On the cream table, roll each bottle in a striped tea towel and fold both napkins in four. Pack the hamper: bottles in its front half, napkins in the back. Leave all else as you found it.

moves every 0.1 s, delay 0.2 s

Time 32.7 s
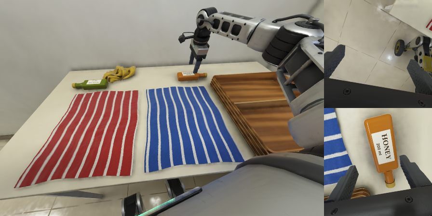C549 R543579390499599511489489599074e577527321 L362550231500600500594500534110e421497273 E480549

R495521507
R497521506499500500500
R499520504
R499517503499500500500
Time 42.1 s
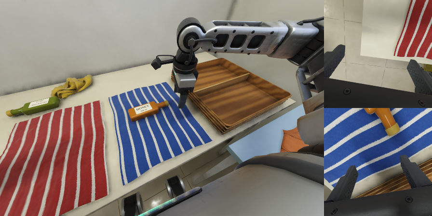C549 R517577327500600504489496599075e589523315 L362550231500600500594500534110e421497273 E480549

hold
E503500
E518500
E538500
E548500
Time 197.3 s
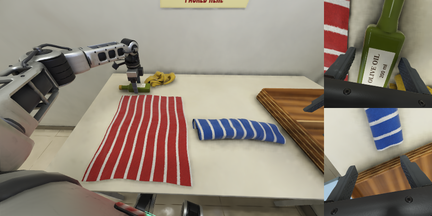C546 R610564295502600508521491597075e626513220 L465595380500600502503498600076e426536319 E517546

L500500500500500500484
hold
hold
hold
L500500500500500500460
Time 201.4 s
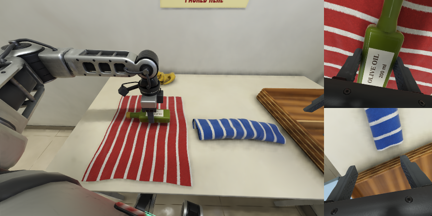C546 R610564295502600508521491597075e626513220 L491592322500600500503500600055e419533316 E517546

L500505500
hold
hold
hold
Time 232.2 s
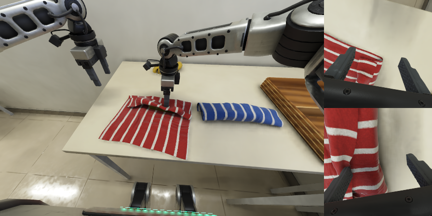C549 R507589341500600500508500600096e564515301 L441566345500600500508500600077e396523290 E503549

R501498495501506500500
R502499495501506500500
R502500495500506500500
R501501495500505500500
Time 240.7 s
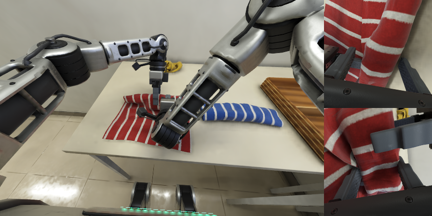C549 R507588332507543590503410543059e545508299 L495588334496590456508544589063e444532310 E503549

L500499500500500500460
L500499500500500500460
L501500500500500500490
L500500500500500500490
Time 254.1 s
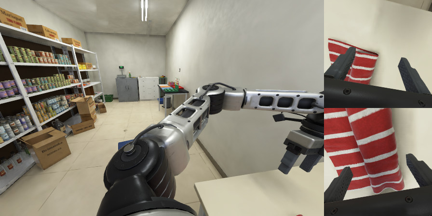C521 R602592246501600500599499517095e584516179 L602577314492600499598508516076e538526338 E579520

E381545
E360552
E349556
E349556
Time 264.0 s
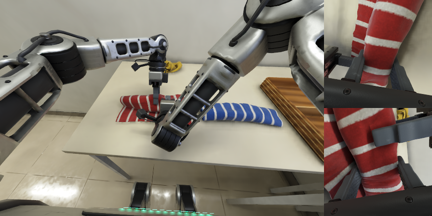C549 R507588330507543590503410543059e544508299 L495588333496590456507544590038e443529309 E503549

L500500499500500500490
hold
L500500500
hold
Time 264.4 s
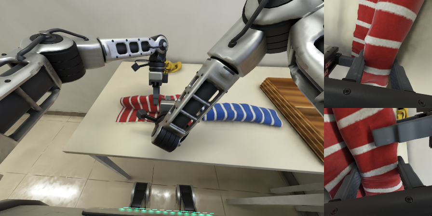C549 R507588330507543590503410542059e543508299 L495588333496590456507544590038e443529309 E503549

hold
hold
R500500500500500500510
R500500500500500500505
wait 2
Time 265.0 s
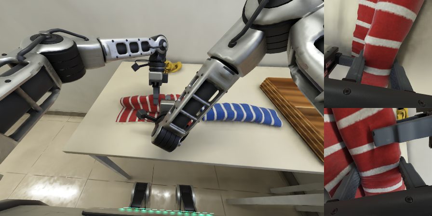C549 R507588330507542590503409542065e543508299 L495588333496590457507544590038e443529309 E503549

R500500499499500500504 L500499500
R500498496
R500496492499500500505
R501492489497500500500
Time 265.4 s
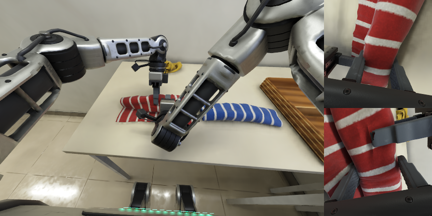C549 R507588330507543590503410543068e544507299 L495588333496590457507544590038e443529309 E503549

R504491487493500500500
R509493489489500500500
R512495491486500501500
R513495492485500501500
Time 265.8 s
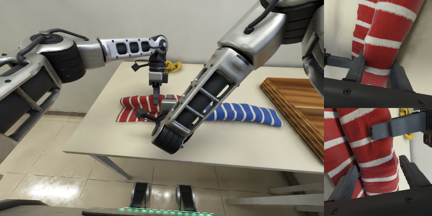C549 R509585325507552585503415552072e549502298 L495588333496590457507544590038e443529309 E503549

R512495493485500501503
R513496493484500501500
R516495493484500501500
R522493496485500501500
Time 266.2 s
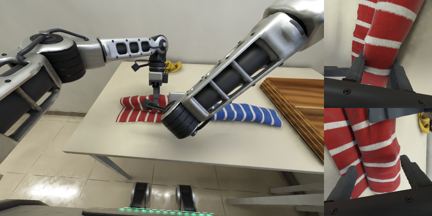C549 R515583321506571571505429570075e564496294 L495588333496590457507544590038e443529309 E503549

R528492498485501501505
R533492499485501501500 L500499500501500500500
R534491500485500501500 L500499500504500499500
R533490500485500501500e539498475 L500500499507500499500
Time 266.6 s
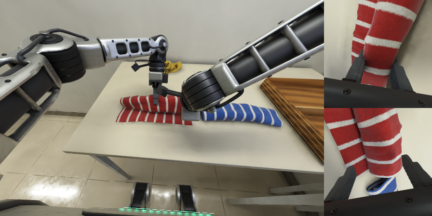C549 R526579320505585552506447585080e583492287 L495588333496590457507543590038e443529309 E503549

R533490500486500501505e538505476 L500500498509500499500
R534490500486500501500e535511479 L500500498511500499500
R534491500486500501503e532515482 L500500499513500499500
R534493502487500501500 L500500499513500499500
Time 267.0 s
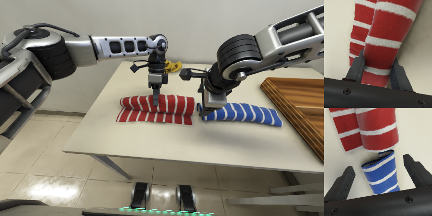C549 R541574320503595533508467594085e601494276 L495588332497595470508530595038e437526309 E503549

R534496504488499500503 L500501499513500499500
R534497505489499500500 L500502499514500498500
R534497506490500500503e515518493 L500501498514500498500
R530497505491500500500 L499500498513500499500
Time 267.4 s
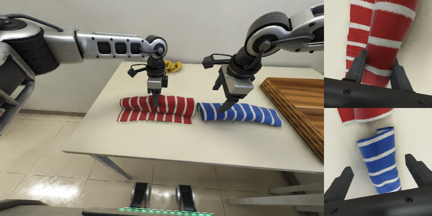C549 R556572322501599515507485599091e610500270 L495588332499600491508509599038e430522307 E503549

R525497504492500500500 L500500499513500499500
R518497503494500500500 L500499499514500499500
R512499502496500500500 L500498499514500499500
R506500501 L500498499514500499500
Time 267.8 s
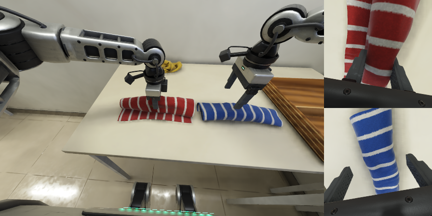C549 R567571323500600502507498600094e614505268 L495588331501599512508488599038e426519306 E503549

R502500501 L499499499514500499500
L499499498514499499500
L500499498514499499500e501494499
L500500498514500499500
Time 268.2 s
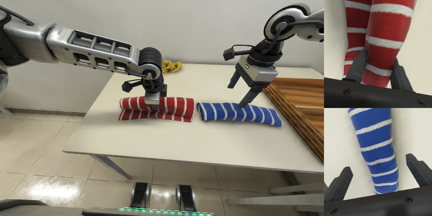C549 R569571324500600501507499600094e614505268 L495588330503594533508467594038e424516305 E503549

L500500499513500499500
L499500499513500499500
L499501498514500500500
L500501498514500499500
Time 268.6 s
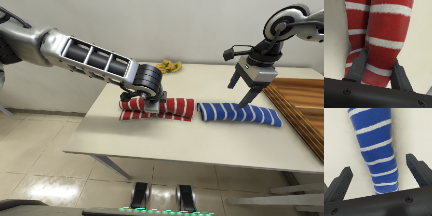C549 R569571324500600501507499600094e614505268 L494588330504585552507448585038e425515305 E503549

L500501499514500499500
L500501499514500499500e512503503
L500501498514500499500
L500501498512500499500
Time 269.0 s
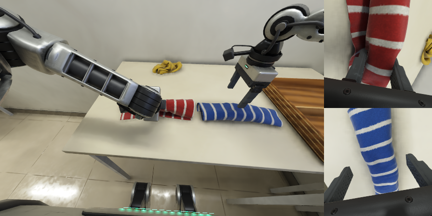C549 R569571324500600501507499600094e614505268 L494588329506572569506431572038e428517306 E503549

L500501499510500499500
L500501500507500500500
L500501500505500500500
hold
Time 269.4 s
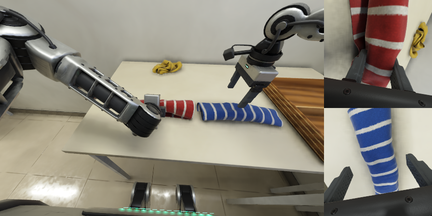C549 R569570324500600501507499600094e614505268 L494589328507561579505421561038e432520307 E503549

hold
hold
hold
L500500500500500500510
L500500500500500500508
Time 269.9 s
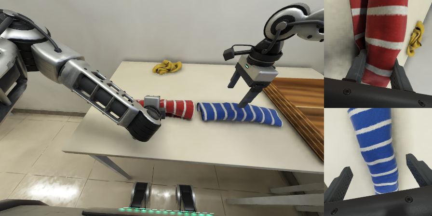C549 R569570324500600501507499600094e614505268 L494589328507559580505419559038e433520308 E503549

hold
L500498498
L499496494500500500505
L499491488499500500500
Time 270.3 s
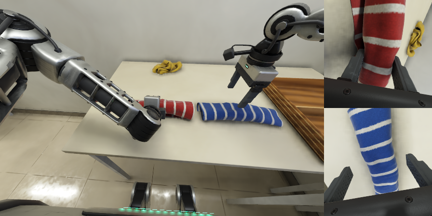C549 R569570324500600501507499600094e614505268 L494589328507559580505419559046e433520308 E503549

L498487484498500501506
L497486486494501502500
L497488492488501503505
L497489496485502503500
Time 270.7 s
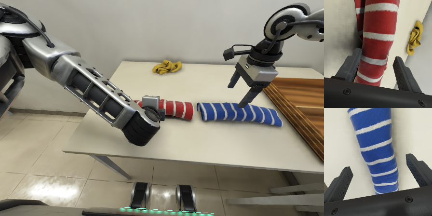C549 R569570324500600501507499600094e614505268 L493584322507563578506422562057e431517307 E503549

L497489498485502503505
L497488498485502503500
L497488497485503503505
L498489501486504504500
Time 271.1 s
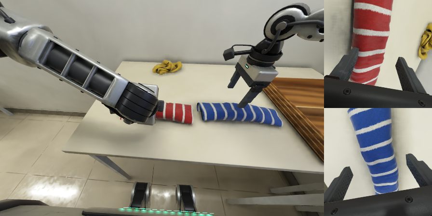C549 R569570324500600501507499600094e614505268 L492579321505579561512439578067e424510303 E503549

L500489506488506505503e494489494
L502490512493510506500
L503491517497513506504
L504493520499514506500
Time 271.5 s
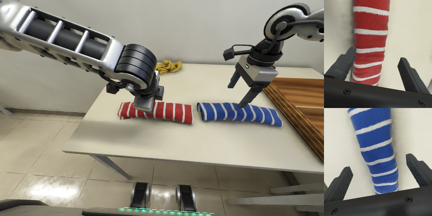C549 R569570324500600501507499600094e614505268 L492574323504588547524454585075e420506301 E503549

L504493521499514506503
L505493521499514506500
L505493521500514507503
L504493521500514507500
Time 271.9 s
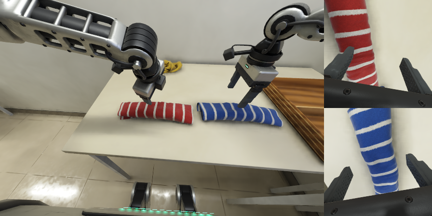C549 R569570324500600501507499600094e614505268 L494570332506590544546459579082e421506301 E503549

L504493521500514506503
L504493520499515506500
L505493520499515506503
L505493521500514506500
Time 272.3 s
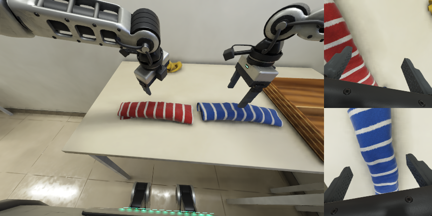C549 R569570324500600501507499600094e614505268 L496567341506591542566465567088e423506302 E503549

L505494521500514506504
L504493521500514507500
L504493520500514507503
L505493520500514506500
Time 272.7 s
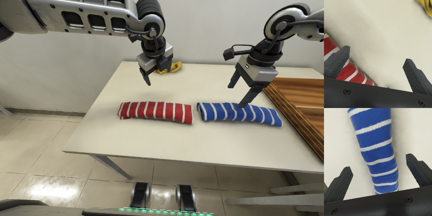C549 R569570324500600501507499600094e614505268 L498564351506592540581473551095e428506303 E503549

L504493521499514506503
L504493521499514506500
L504493521500514506503
L504493521500515507500
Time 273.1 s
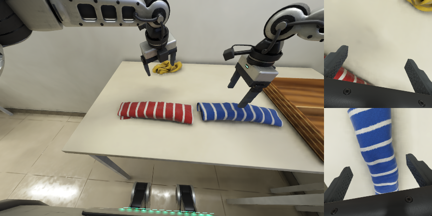C549 R569570324500600501507499600094e614505268 L500561360505593537593481533101e434507305 E503549

L505493521500515507503
L505493521500514506500
L504493521500514506503
L503494519499513506500
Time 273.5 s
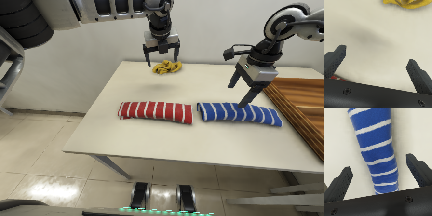C549 R569570324500600501507499600094e614505268 L502558369504593536599491511107e442509306 E503549

L503494516499511505500
L503495512500508504500
L502497508501506503500
L501499505
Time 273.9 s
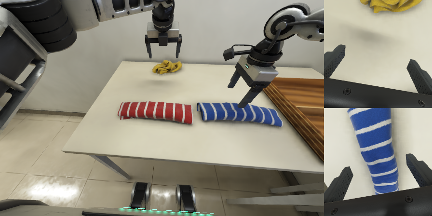C549 R569570324500600501507499600094e614505268 L503555376503594534600499495110e451511306 E503549

L500500502500501500500
hold
hold
E497499
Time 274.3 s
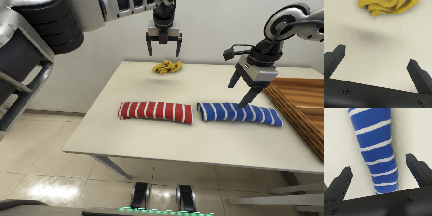C549 R569570324500600501507499600094e614505268 L503555377503594534600500492110e453511306 E503549

E482495
E456488
E425479
E394470
E370464
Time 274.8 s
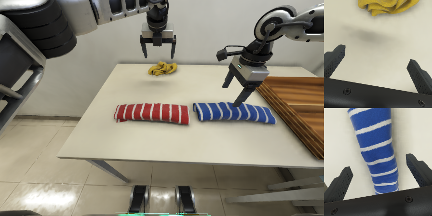C547 R558571330500600501496499600094e609506280 L487556376499594534600500503110e445512300 E497547

E353459
E345457
E347457
E358460
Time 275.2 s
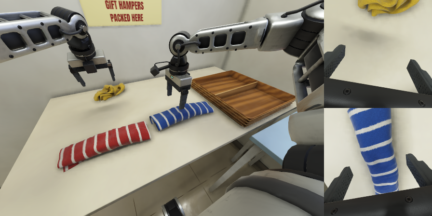C538 R495574344500600501443499582094e565509329 L410559345481594528583500556110e415515258 E464538

E378466
E405474
E439483
hold
